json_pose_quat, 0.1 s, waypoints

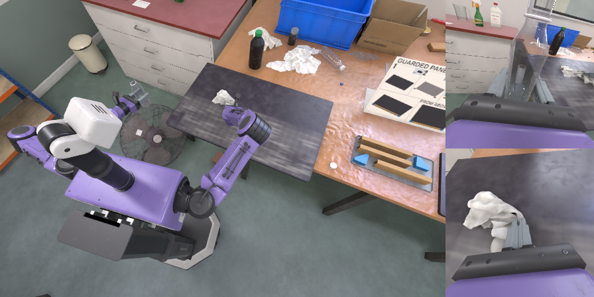R 682 -208 856, 78 9 -62, 11 -99 -1, 3. L 567 284 963, 94 -31 -14, -31 -95 0, 50. Base. Camera -50 -372 1823, 42 15 -90, 27 -96 -4
{"right": {"position": [0.682, -0.208, 0.856], "rotation": [0.027, -0.900, -0.048, -0.432], "gripper": 0.003}, "left": {"position": [0.567, 0.284, 0.963], "rotation": [0.103, 0.744, -0.120, 0.649], "gripper": 0.050}, "base": [0.000, 0.000, 0.000]}

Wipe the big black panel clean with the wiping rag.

{"right": {"position": [0.665, -0.298, 0.851], "rotation": [0.009, -0.906, -0.013, -0.423], "gripper": 0.000}, "left": {"position": [0.568, 0.282, 0.963], "rotation": [0.101, 0.744, -0.127, 0.649], "gripper": 0.044}, "base": [-0.001, 0.000, 0.001]}
